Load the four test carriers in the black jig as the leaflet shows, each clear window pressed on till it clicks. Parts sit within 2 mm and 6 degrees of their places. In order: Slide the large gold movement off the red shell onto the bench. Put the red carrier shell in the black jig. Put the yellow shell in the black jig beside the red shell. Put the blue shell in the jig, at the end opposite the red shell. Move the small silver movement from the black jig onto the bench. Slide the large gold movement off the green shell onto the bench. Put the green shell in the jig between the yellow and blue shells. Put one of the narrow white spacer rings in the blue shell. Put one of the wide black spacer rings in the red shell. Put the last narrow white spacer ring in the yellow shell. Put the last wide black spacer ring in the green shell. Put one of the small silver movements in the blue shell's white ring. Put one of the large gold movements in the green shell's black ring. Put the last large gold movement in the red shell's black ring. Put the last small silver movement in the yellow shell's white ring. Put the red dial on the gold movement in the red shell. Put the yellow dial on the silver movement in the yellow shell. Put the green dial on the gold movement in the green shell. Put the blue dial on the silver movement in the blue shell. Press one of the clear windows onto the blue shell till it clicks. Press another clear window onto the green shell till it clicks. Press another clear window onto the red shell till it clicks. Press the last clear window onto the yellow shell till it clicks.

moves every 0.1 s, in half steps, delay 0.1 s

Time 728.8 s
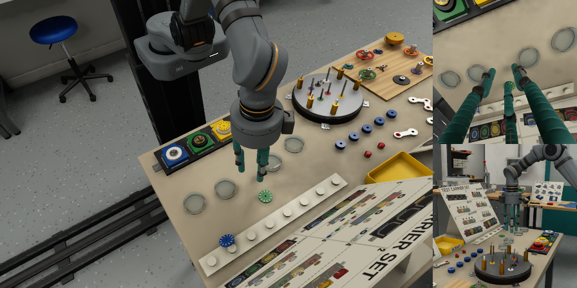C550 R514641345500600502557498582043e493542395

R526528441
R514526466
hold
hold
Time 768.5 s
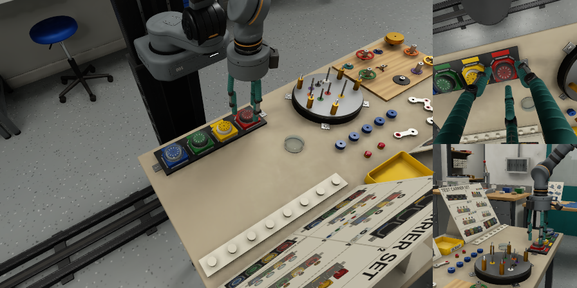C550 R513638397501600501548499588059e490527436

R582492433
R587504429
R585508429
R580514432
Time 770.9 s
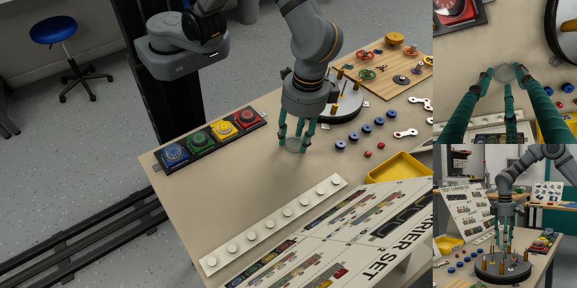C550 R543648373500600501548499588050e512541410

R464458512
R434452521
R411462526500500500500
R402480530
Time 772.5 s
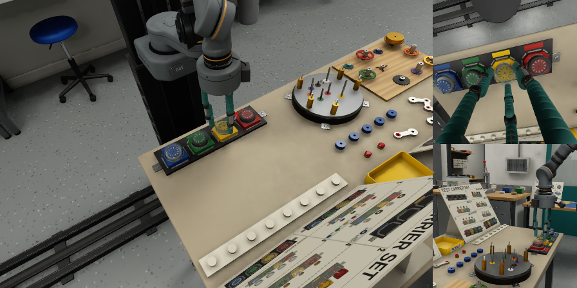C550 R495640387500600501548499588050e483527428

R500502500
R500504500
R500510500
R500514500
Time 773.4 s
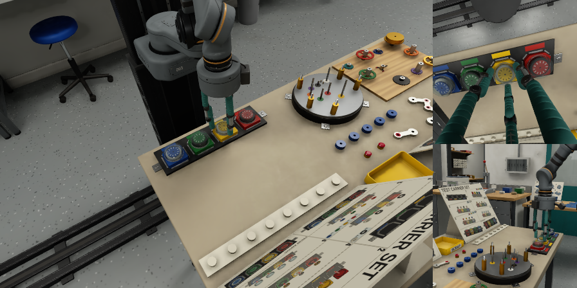C550 R495642387500600501548499588050e483527427

R502520500
R502524500
R502524500
hold
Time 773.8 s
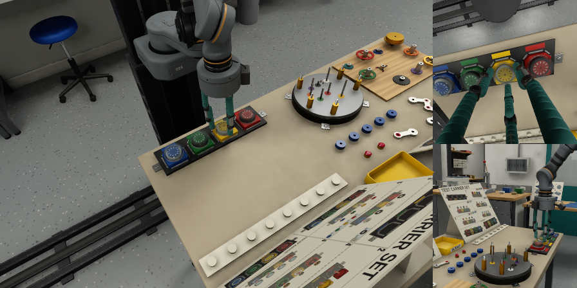C550 R495643387500600500548500588050e484527426

R502514500
R502506500
R500500500
R500494500
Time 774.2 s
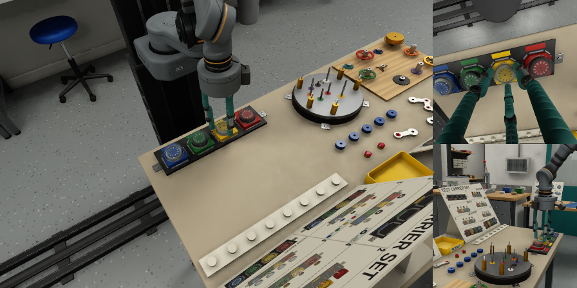C550 R495643387500600500548500588050e484528427

R500492500
hold
hold
hold
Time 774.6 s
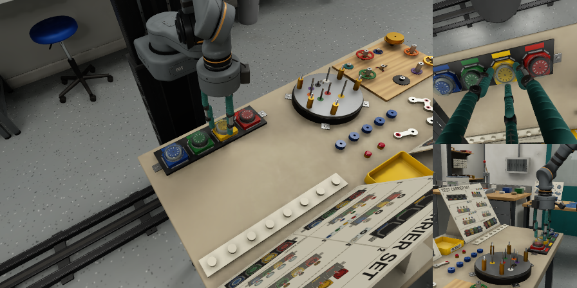C550 R495642387500600501548499588050e483527428

R500502500
R500504500
R500506500
R500506500500500500510
R500502500500500500509
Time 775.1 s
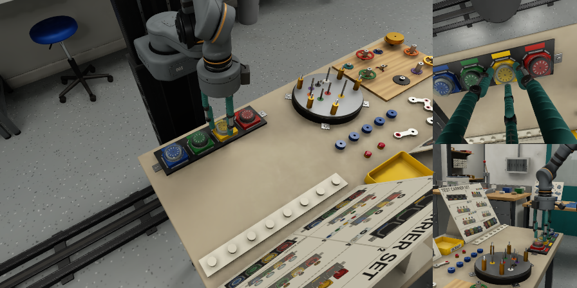C550 R495643387500600501548499588050e483528427

hold
hold
hold
R500490500
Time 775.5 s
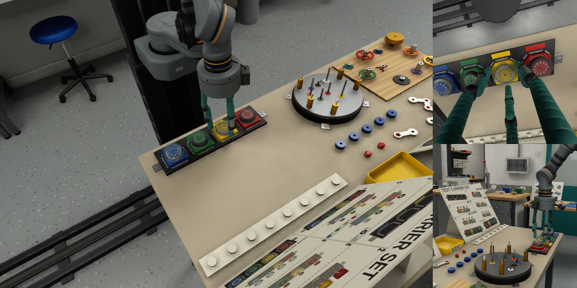C550 R495643387500600501548499588059e483528427

R500474498
R497452493
R495436491500500500520
R494428487
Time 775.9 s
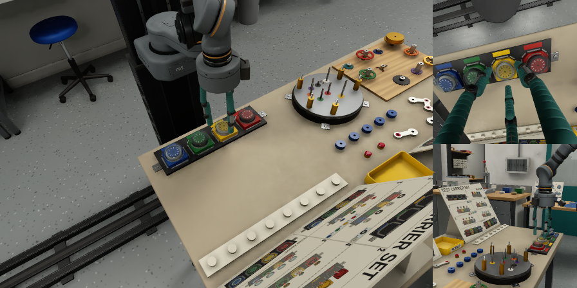C550 R495637387500600501548499588059e482527431

R494428485500500500530
R494440487
R496456489502500500500
R497478493
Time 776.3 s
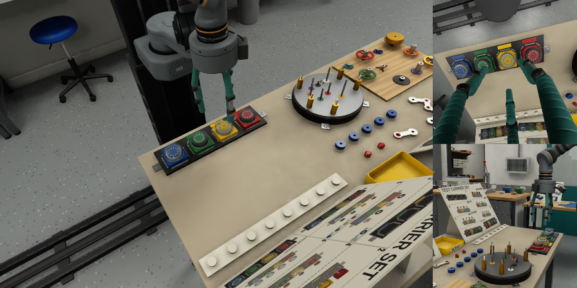C550 R494622384501600500548500588083e478526436

hold
R500500500
hold
hold
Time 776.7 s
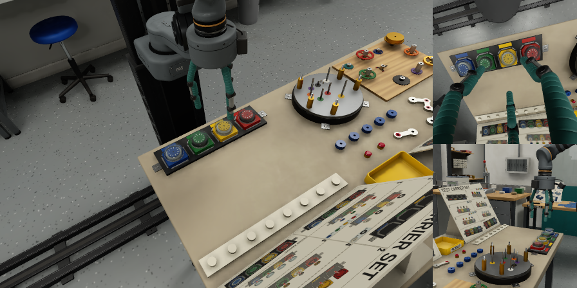C550 R493619383501600501548499588090e478526436

hold
hold
hold
hold
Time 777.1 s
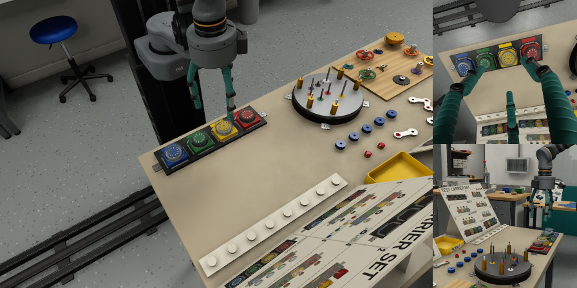C550 R493619383501600501548499588090e478526436

hold
hold
hold
hold
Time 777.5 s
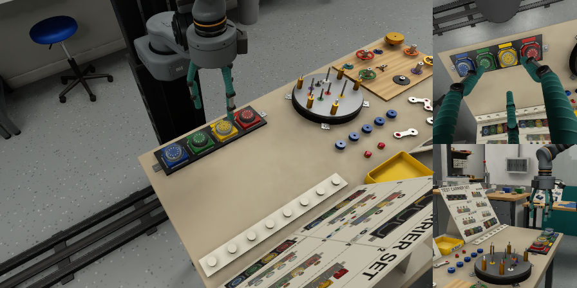C550 R493619383501600501548499588090e478526436

done
